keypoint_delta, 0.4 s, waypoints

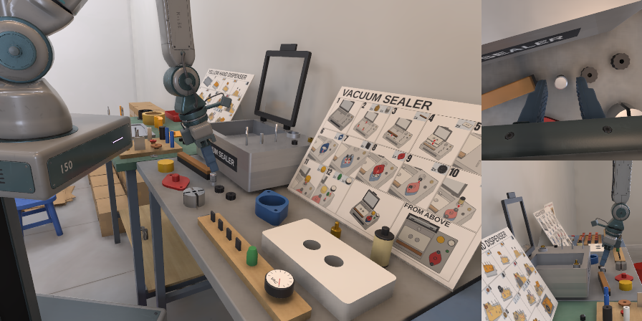R -68 277 775, 31 95 10, 32 -1 -95, 34. Camera 337, 1 32 95, 100 -3 0

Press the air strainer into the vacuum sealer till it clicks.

R500519500501499503501500503
